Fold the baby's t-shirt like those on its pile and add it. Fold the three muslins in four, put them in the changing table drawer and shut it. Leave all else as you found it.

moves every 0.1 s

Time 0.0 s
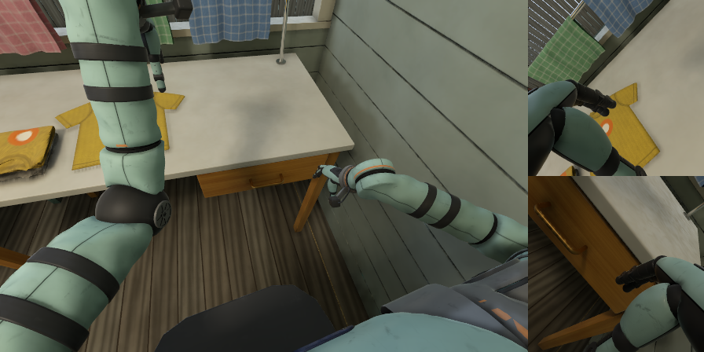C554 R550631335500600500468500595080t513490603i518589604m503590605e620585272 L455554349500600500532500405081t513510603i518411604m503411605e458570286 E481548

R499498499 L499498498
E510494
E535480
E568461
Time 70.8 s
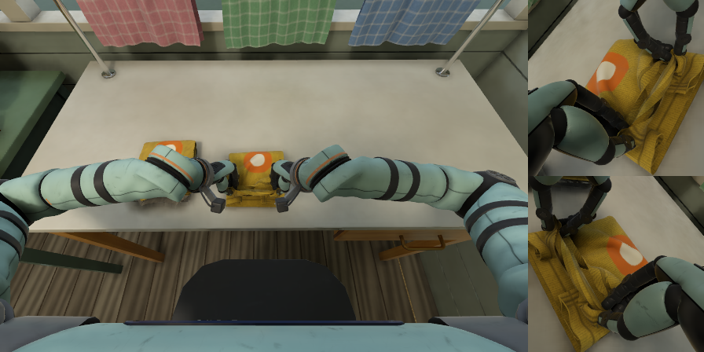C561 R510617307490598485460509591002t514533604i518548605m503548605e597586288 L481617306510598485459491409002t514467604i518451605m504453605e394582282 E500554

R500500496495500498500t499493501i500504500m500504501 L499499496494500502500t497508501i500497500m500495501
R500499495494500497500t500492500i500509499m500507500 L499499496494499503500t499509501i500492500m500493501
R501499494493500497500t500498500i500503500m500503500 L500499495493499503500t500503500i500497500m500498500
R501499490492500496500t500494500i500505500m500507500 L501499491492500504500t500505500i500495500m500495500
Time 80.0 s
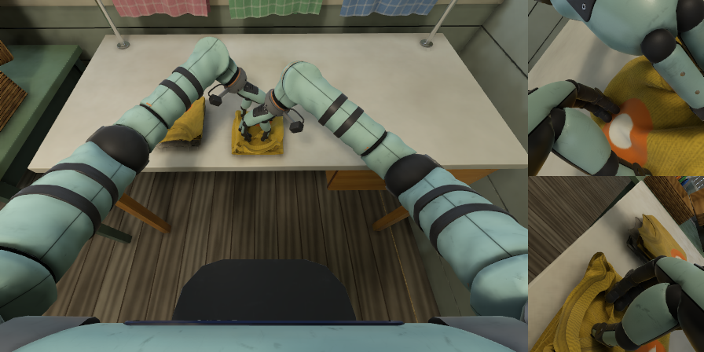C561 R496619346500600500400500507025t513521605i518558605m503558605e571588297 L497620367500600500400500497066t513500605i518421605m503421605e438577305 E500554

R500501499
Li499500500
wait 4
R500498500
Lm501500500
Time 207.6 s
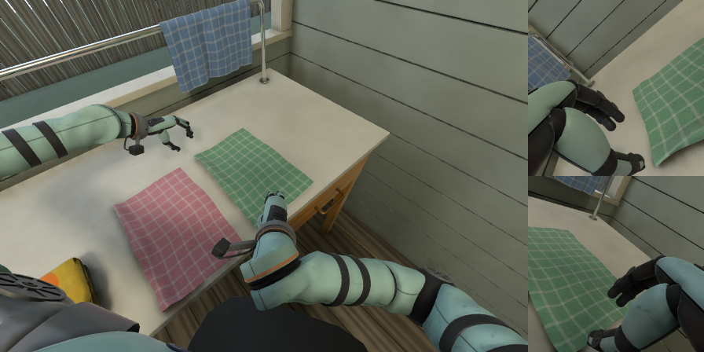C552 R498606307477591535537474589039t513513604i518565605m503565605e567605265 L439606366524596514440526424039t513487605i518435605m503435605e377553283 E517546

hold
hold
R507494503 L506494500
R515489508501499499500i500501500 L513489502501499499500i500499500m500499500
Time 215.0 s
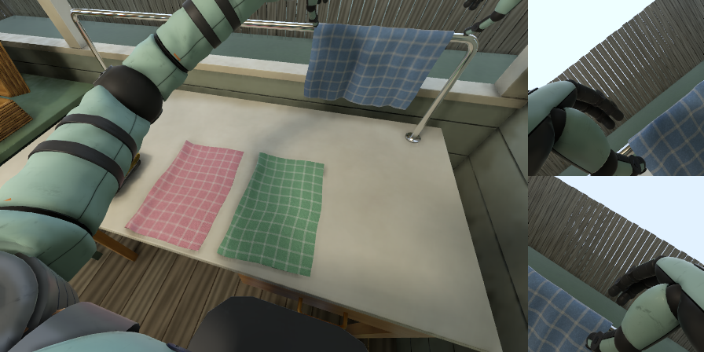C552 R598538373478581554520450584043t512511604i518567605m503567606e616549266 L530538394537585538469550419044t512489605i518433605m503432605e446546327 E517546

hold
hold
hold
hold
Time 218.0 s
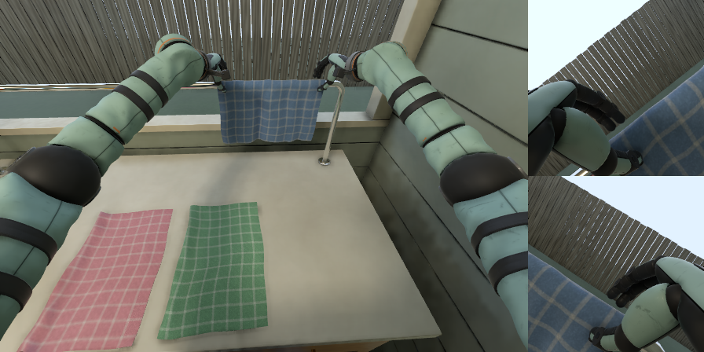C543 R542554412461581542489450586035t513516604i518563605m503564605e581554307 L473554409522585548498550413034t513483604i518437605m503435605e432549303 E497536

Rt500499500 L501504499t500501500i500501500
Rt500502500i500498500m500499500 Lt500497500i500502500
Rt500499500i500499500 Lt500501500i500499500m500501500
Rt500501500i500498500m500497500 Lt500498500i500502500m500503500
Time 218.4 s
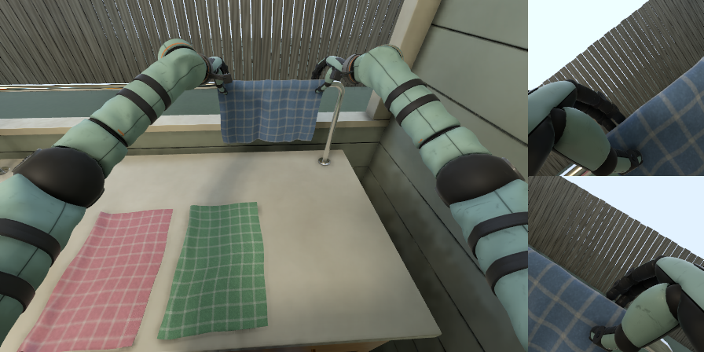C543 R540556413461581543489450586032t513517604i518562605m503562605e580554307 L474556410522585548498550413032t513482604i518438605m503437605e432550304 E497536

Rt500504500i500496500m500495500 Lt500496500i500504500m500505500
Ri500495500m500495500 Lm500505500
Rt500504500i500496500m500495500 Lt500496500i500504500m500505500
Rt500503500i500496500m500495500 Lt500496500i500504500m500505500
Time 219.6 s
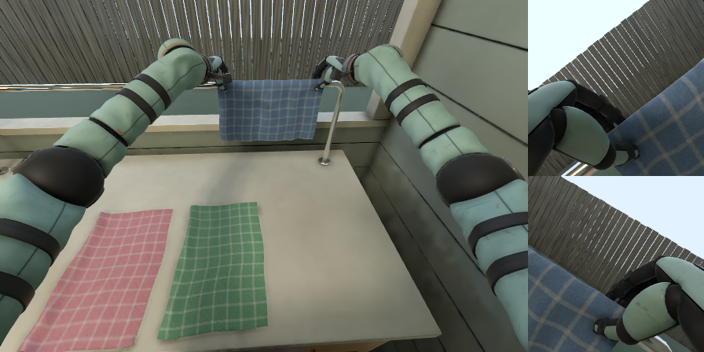C543 R540556413461581543490450586018t513525605i518556606m503556606e580554307 L474556410522585548498550413018t513476605i518444606m503447607e432550304 E497536

Rt500503499i499496499 Lt501485496i499512497
Rt500507498i499493499m501496499
Rt501511497i499490498m501494498 Lm500508497
Rt501513496i499489497 L500499498
Rm500494498
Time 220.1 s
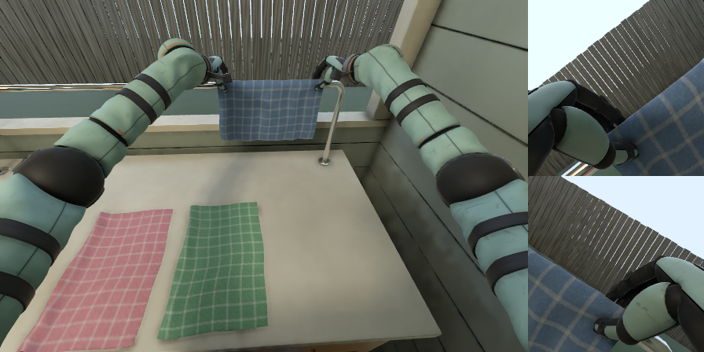C543 R540556413461581543490450586017t513526605i518556606m504557606e580554307 L474556410522585548498550413016t513475605i518445606m503447607e432550304 E497536

hold
Ri500489497
hold
hold
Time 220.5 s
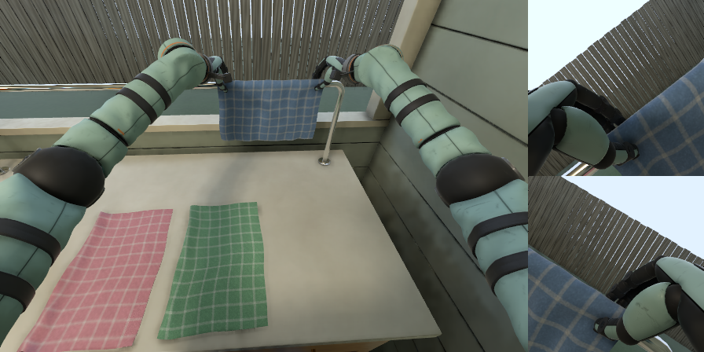C543 R540556413461581543489450586017t513526605i518556606m503557606e580554307 L474556410522585548498550413016t513475605i518445606m503448607e433550304 E497536

hold
hold
R500498497 L499498497
R500497497
L499497496
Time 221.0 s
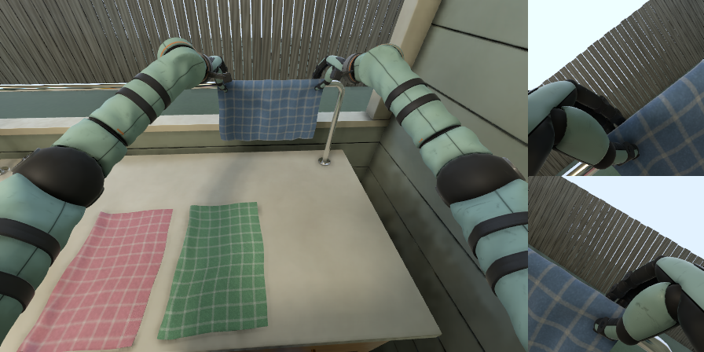C543 R540556413461581543489450586017t513526605i518556606m503556606e581554307 L474556410522585548498550413016t513475605i518445606m503448607e432550303 E497536

R501496496 L499496495i499512497
R501495496 L499495495
R501495496 L499495495
R500495496 L499494495
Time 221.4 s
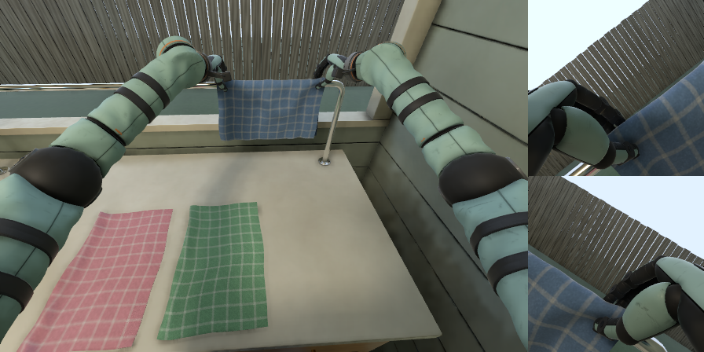C543 R541555412461581543489450586016t514526605i518554606m503555606e581554306 L474555409522585548498550413016t513475605i517446607m503447607e432550303 E497536

R500495496t500510498i500493498m500496499 L499494495i500512496
R500496496t500507498i500496499m500498499 L499496495
R500498498t499506498i500498499m500498499 L498499497t500491497i500506498
R500499500t500504499i500498499m500498499 L498501499t500495498
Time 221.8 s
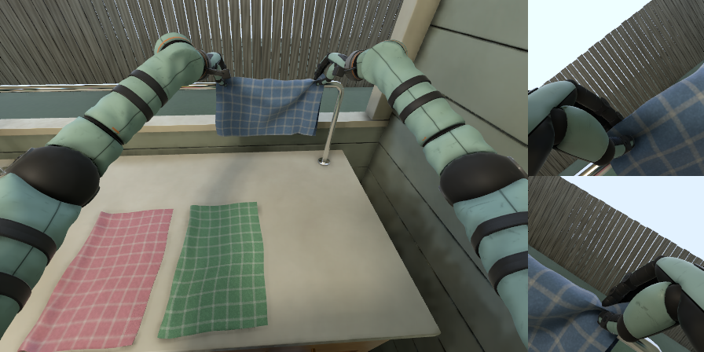C542 R541554412461581543489450586005t514533603i518549604m503553605e581554307 L474553409522585549498550414003t514466603i517453604m503449606e431549304 E497536

R500498499 L499500498t500495498i500504498
R500497498m500498500 L498499498t500494498
R500496498t500504499i499497500m500498500 L498499497
R500496497t500505498i499497499 L499498497
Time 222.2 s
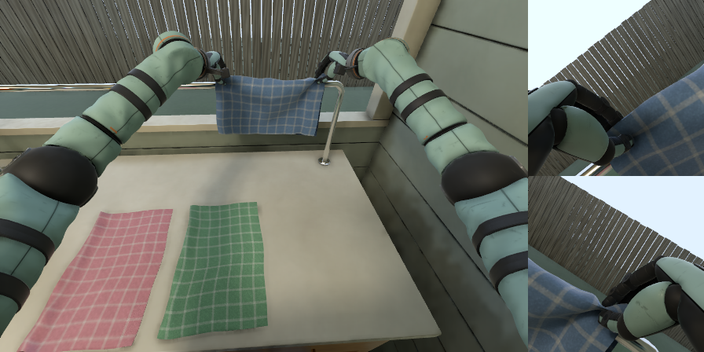C543 R542553412461581543489450586002t513534603i517548605m503551605e582553307 L473553408522585548498550413002t514466603i518452604m503450606e430549303 E497536

R500496496i500496499m500498499 L499497497
R500496496t500505498 L499497496
R500496496i500496499 L499497496
R500496496m500498500 L499496496
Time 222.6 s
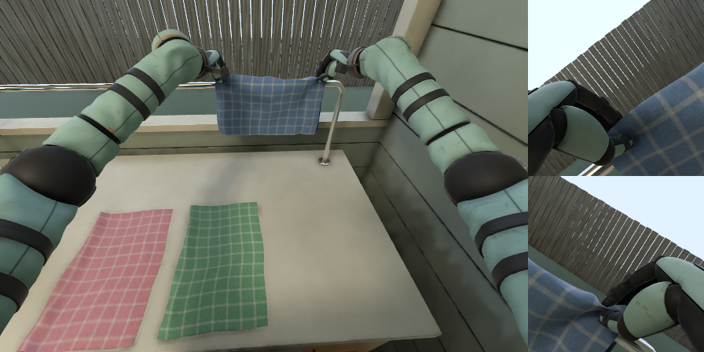C543 R542552411461581543489450586002t513535603i518548605m503551604e583553306 L473552407522585548498550413001t514466603i518452604m503452605e430549303 E497536

R500496497 L499496496
R500496497t500506498 L499496496
R500496497i500495498
R500496497 L499496497
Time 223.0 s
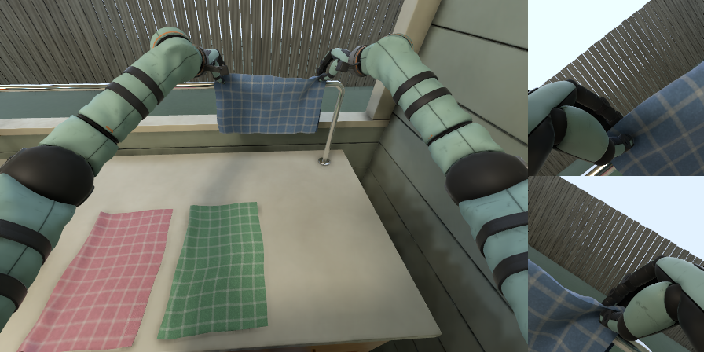C543 R542551411461581543489450586001t513535603i518548604m503550605e583553306 L473551407522585548498550413001t514466603i518452604m503452605e429549303 E497536

R500496496m500498499 L499496497
R500496496 L499496496
R500497497 L499496496
R500496497 L499496497
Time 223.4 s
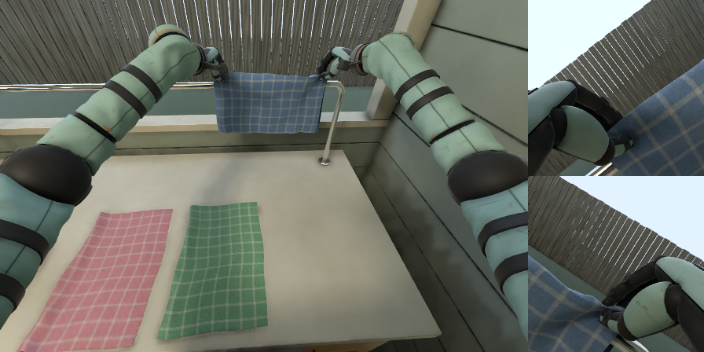C543 R542550410461581543490450586001t513535603i518548604m503550605e583553306 L473550406522585548498550413001t514466603i518452604m503453605e428549303 E497536

R500496497 L499497497
R500496497 L499497497
R500497496 L499497497
R500497497 L499497497
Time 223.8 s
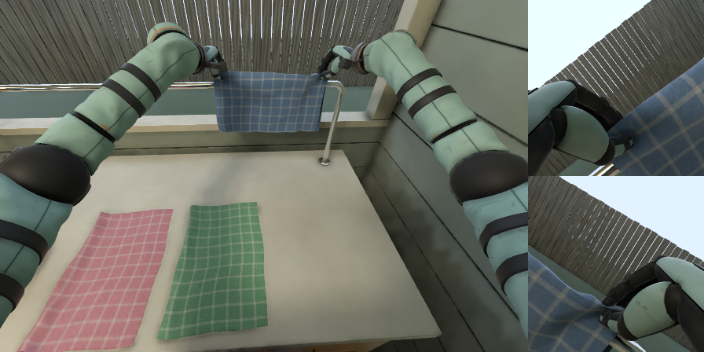C543 R543549410461581543489450586001t513535603i518548604m503550605e584552306 L473549406522585548498550413001t514466603i518452604m503453605e428548303 E497536

hold
hold
hold
hold
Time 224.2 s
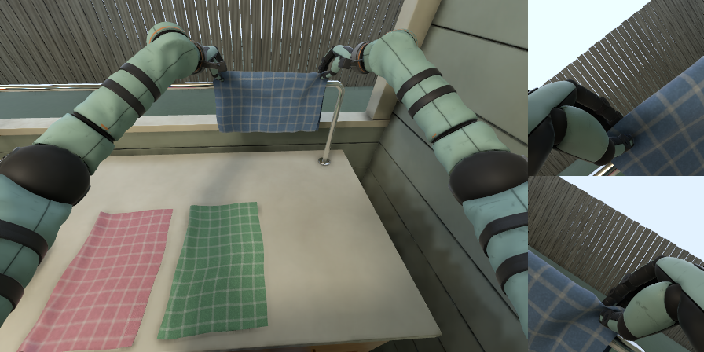C543 R543549410461581543489450586001t513535603i518548604m503550605e584552306 L473549406522585548498550413001t514466603i518452604m503453605e428548303 E497536

hold
hold
hold
hold
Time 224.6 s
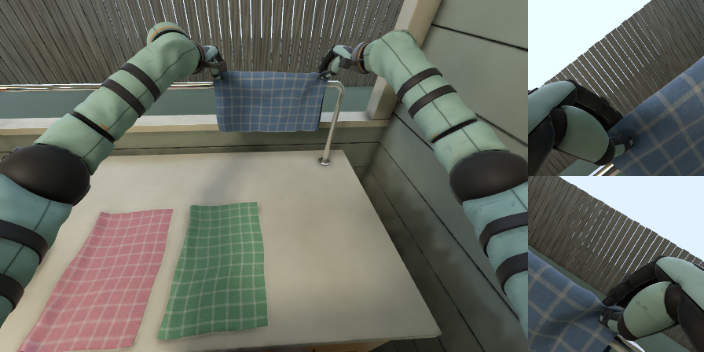C543 R543549410461581543489450586001t513535603i518548604m503550605e584552306 L473549406522585548498550413001t514466603i518452604m503453605e428548303 E497536

hold
hold
hold
hold
hold
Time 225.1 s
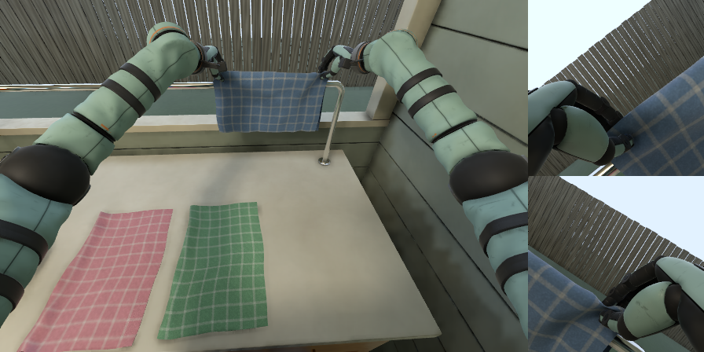C543 R543549410461581543489450586001t513535603i518548604m503550605e584552306 L473549406522585548498550413001t514466603i518452604m503453605e428548303 E497536

hold
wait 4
R500498497 L500497497
R500494495t501510496i499493497m500497498 L500494496t500491497i499507498m501504498
R500489494t501511496i499492497 L499490494t500490496i499508498m501505498
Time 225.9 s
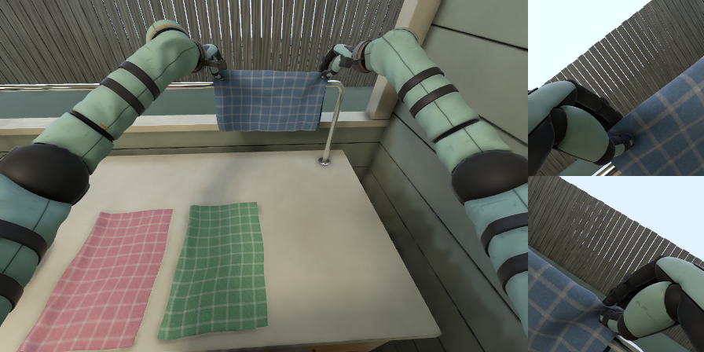C543 R543548409461581543490450586001t513535603i518548604m503549604e585552305 L473548405522585548498550413000t514465603i517453604m504453605e428548303 E497536

R499484491m501497499 L499484492
R499481489 L499480491t501489496i500509497
R499478489 L499478490m500505498
R500476489m500496499 L499477490
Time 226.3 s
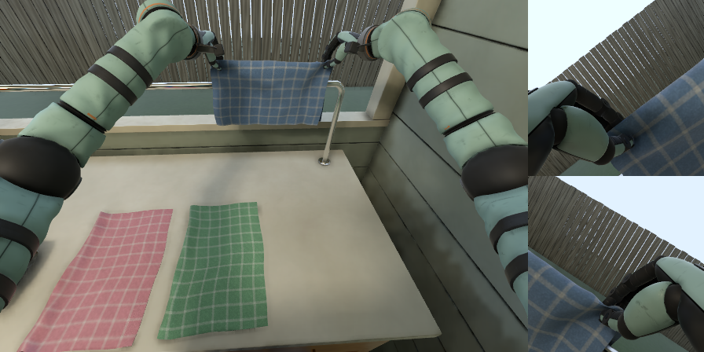C543 R543540406461581543490450586000t513536603i517548605m504550604e586549305 L472540402522585548498550413000t514466603i517453605m504453605e427545303 E497536

R500476489 L499476490
R500476489t501511496i500491497 L500476490t500488495e499485498
R500475490 L500475490e500485498
R499475490t501512495m500496498 L499475490
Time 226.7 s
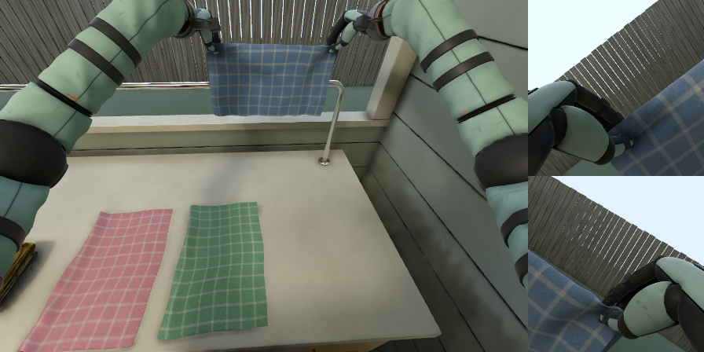C543 R543530402461581543490450586000t514536603i518548605m504549605e587544304 L473530398522585548498550413000t514466603i518453605m504453605e426539302 E497536

R499476490i499490496 L500476490
R500475490 L500476490
R500475490 L500476490
R500476489 L499475489
